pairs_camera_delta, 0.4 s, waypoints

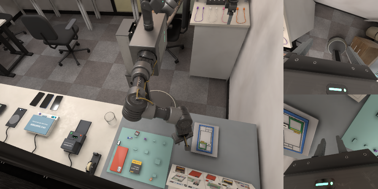R 239 280 1069, 15 56 81, -92 39 -10, 34. L 628 -554 1294, 14 57 81, -25 81 -52, 110. Base. Camera 1128, -14 -57 -81

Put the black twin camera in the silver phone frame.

R: position x=-104 y=+1 z=+18 rotation rx=+4.6 ry=+18.5 rz=+27.8 | L: position x=+1 y=+0 z=+1 | base forward=+0 left=+0 turn_left=+0.0
